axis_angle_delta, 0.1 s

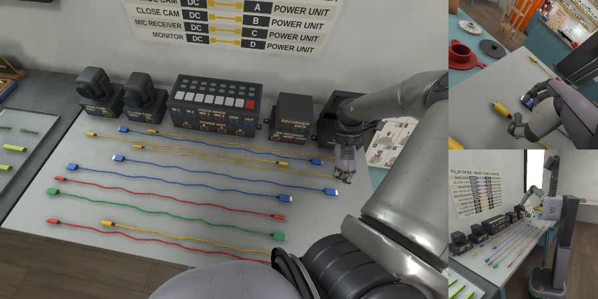R 311 -424 42, -7 -19 -98, -93 36 0, 13, tips 14 22 90, 14 58 91, 5 36 63, -8 34 55. Base. Head -10 59. Camera 118 -14 622, 51 -9 -86, -17 -98 0

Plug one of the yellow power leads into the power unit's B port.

position: 0.0 -0.6 -1.0; rotation: 0.11 0.05 0.99 0.5; gripper: 1.3; thumb: 0.0 0.1 0.0; index: 0.0 0.0 0.0; middle: 0.0 0.0 0.0; ring: 0.0 0.0 0.0
base: 0.0 0.0 0.0
